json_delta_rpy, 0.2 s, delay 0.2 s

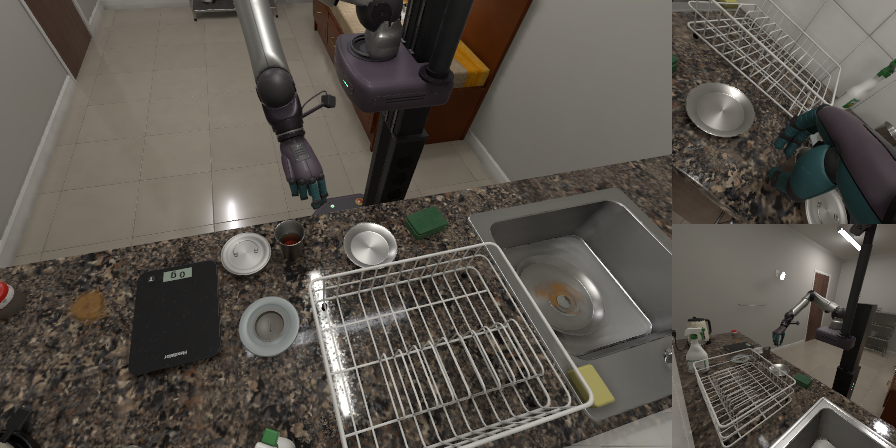R 304 368 127, -7 12 -99, -17 98 13, 22, tips 15 30 124, 23 67 125, 6 67 125, -10 40 65, -22 39 59. Camera 405 824 679, -19 -55 -82, -97 25 6

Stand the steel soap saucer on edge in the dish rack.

{"arm": {"position": {"x": -18.1, "y": 11.5, "z": -15.8}, "rotation": {"roll": 0.4, "pitch": -0.4, "yaw": 8.0}, "grip": 0.27}}
